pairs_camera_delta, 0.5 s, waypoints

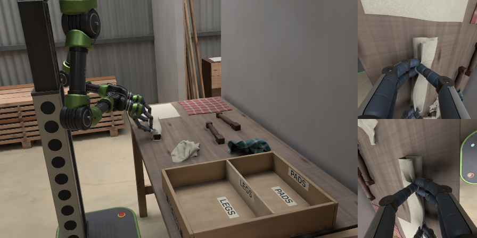R -154 46 1709, 53 77 35, -84 54 9, 0, tips 0 -8 146, 12 4 147, -12 5 147. L -175 -6 1856, 53 77 35, 84 -54 -9, 0, tips 0 6 146, 12 -5 148, -12 -6 148. Base. Camera 685, -4 -94 -35

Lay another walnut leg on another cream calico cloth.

R: position x=+0 y=+0 z=+0 grip=+24 thumb thumb_x=+0 thumb_y=-13 thumb_z=-1 index index_x=+0 index_y=+16 index_z=-1 middle middle_x=+0 middle_y=+15 middle_z=-1 | L: position x=+0 y=+0 z=+0 grip=+24 thumb thumb_x=+0 thumb_y=+15 thumb_z=-1 index index_x=+0 index_y=-15 index_z=-1 middle middle_x=+0 middle_y=-15 middle_z=-1 | base forward=+0 left=+0 turn_left=+0.0
